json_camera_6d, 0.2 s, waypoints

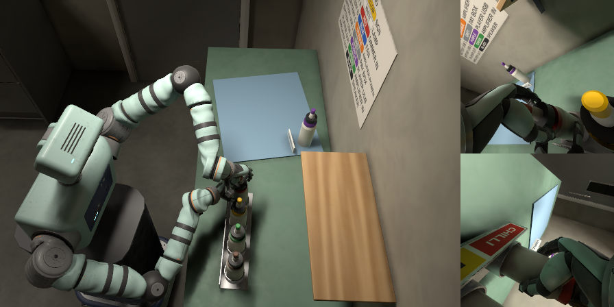R 33 145 1357, 85 34 41, 7 -83 55, 50, tips 14 9 104, 18 71 105, 4 71 105. L 36 101 1292, -1 56 83, -79 50 -34, 50, tips 13 -8 105, 20 -71 105, 5 -70 105. Base. Camera 1306, 0 -55 -83
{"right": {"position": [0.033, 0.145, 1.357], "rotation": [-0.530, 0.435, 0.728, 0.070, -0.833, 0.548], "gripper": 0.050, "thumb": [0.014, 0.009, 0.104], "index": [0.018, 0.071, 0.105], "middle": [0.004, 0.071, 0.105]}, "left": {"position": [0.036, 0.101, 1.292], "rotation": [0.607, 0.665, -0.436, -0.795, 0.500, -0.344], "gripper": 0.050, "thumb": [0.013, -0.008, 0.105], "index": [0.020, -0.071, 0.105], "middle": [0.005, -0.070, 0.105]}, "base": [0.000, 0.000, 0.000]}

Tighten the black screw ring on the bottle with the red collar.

{"right": {"position": [0.033, 0.145, 1.357], "rotation": [-0.530, 0.436, 0.728, 0.069, -0.833, 0.549], "gripper": 0.035, "thumb": [0.017, 0.045, 0.094], "index": [0.017, 0.047, 0.101], "middle": [0.004, 0.057, 0.102]}, "left": {"position": [0.035, 0.100, 1.291], "rotation": [0.638, 0.644, -0.422, -0.770, 0.530, -0.355], "gripper": 0.050, "thumb": [0.012, -0.008, 0.105], "index": [0.020, -0.071, 0.105], "middle": [0.005, -0.071, 0.105]}, "base": [0.000, 0.000, 0.000]}
